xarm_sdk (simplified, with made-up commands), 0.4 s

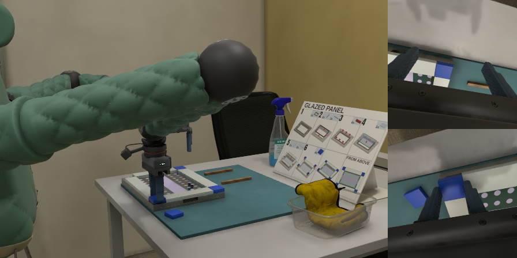R 514 3 54, 0 0 -100, -13 99 0, 39. L 675 366 95, 0 0 -100, 99 13 0, 110. Camera 233 -1225 476, 31 94 -18, 95 -32 -3
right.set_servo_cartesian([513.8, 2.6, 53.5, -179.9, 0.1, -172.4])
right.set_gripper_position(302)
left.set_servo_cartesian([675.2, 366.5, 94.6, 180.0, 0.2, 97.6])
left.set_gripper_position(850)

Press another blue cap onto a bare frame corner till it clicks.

right.set_servo_cartesian([513.6, 2.5, 56.7, -179.9, 0.1, -172.4])
right.set_gripper_position(418)
left.set_servo_cartesian([675.1, 366.4, 94.6, 180.0, 0.1, 97.6])
